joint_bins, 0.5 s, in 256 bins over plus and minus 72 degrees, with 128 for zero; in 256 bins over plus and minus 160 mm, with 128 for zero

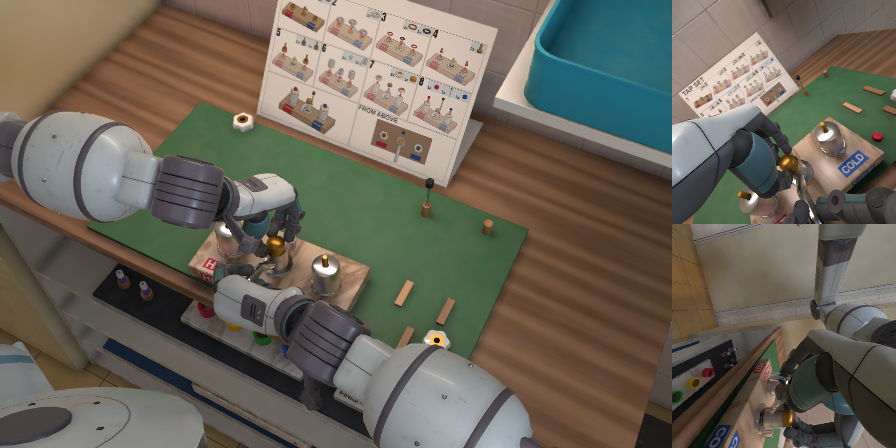R joints 125 27 -94 128 57 -24 -22, 511 255 110, 49 58 -65, -64 75 19, 5, tips 25 52 151, 29 81 157, 5 72 154. L joints 117 77 -72 141 59 -87 74, 583 301 110, 1 0 -100, -98 -22 -1, 20, tips 18 -36 152, 34 -83 155, 8 -71 150. Torso joints 278. Base. Camera 237 -275 1043, 38 46 -80, 76 -65 -1

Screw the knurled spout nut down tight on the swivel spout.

128 128 128 128 128 128 128 0 129 128 127 128 129 128 128 129 128 128 125 128 128 126 119 139 81 130 134 129 128 127 128 129 117 131 128 128 128 128
